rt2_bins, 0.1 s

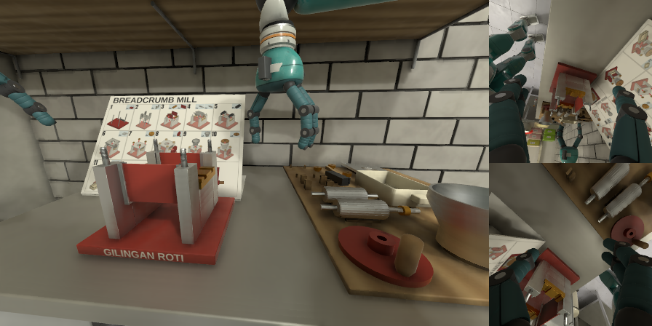R 477 -204 157, 1 -7 -100, -90 -43 2, 97, tips 0 -58 146, 12 57 147, -12 57 147. L 516 204 195, -6 -42 -91, 99 -13 0, 126, tips 0 75 146, 12 -74 147, -12 -74 147. Base. Head -20 14. Camera 196 -32 187, 91 -33 -24, -34 -94 0

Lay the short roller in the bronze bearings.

0 122 109 125 127 126 155 56 128 128 128 128 128 128 128 128 128 128 128 128 128 128 128 1 128 128 128 128 128 128 128 128 128 128 128 128 128 128
